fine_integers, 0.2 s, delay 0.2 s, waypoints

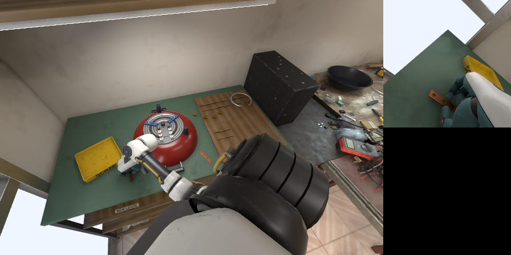R 458 -118 -2, 3 5 -100, 56 83 6, 3, tips 18 33 106, 19 58 108, 6 45 64, -10 42 58, -22 41 53. Base. Head -51 51. Camera 39 -62 732, 40 -49 -78, -78 -63 0
45826,-11807,-189,9108,29879,888,301,1782,3326,10644,1856,5776,10843,623,4477,6425,-996,4183,5758,-2179,4073,5255,0,0,0,-8902,8883

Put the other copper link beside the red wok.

45812,-11820,-205,8954,29909,914,543,1783,3066,10659,1824,5994,10807,621,4478,6417,-1003,4199,5735,-2146,4074,5251,-5,1,-3,-8898,8883
